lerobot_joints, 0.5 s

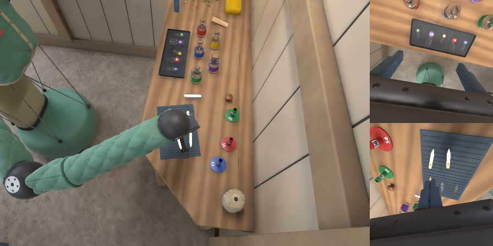R joints 73 42 -51 76 -96 95 -93, 963 -339 110, 15 35 -92, -83 -46 -32, 0. L joints 91 33 -64 84 87 -116 51, 868 177 255, 0 0 -100, 0 -100 0, 110. Torso joints 533. Camera 963 -696 880, -1 45 -89, 99 11 5
{"right_j1.pos": 73.1, "right_j2.pos": 41.5, "right_j3.pos": -50.7, "right_j4.pos": 75.6, "right_j5.pos": -96.3, "right_j6.pos": 94.6, "right_j7.pos": -92.5, "right_grip.pos": 0, "left_j1.pos": 90.9, "left_j2.pos": 32.6, "left_j3.pos": -64.5, "left_j4.pos": 84.2, "left_j5.pos": 87.5, "left_j6.pos": -115.7, "left_j7.pos": 51.2, "left_grip.pos": 100, "t1.pos": 533.0}

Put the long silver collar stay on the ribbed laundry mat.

{"right_j1.pos": 62.9, "right_j2.pos": 46.1, "right_j3.pos": -42.0, "right_j4.pos": 76.8, "right_j5.pos": -82.1, "right_j6.pos": 93.2, "right_j7.pos": -87.1, "right_grip.pos": 0, "left_j1.pos": 90.8, "left_j2.pos": 32.6, "left_j3.pos": -64.5, "left_j4.pos": 84.1, "left_j5.pos": 87.4, "left_j6.pos": -115.6, "left_j7.pos": 51.1, "left_grip.pos": 100, "t1.pos": 533.5}
